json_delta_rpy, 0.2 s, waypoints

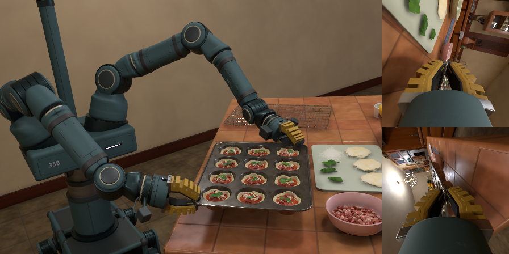R 799 74 93, 53 79 -30, -14 -27 -95, 5. L 736 461 93, 96 -3 -29, 29 -2 96, 4. Camera 1488 -296 562, -82 45 -35, 51 85 -10

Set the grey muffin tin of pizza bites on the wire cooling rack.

{"right": {"position": {"x": -9.8, "y": 12.1, "z": 2.3}, "rotation": {"roll": -0.5, "pitch": -0.6, "yaw": 0.2}, "grip": 0.00}, "left": {"position": {"x": -13.4, "y": 9.9, "z": 2.1}, "rotation": {"roll": 0.2, "pitch": 0.0, "yaw": -0.1}, "grip": 0.00}}
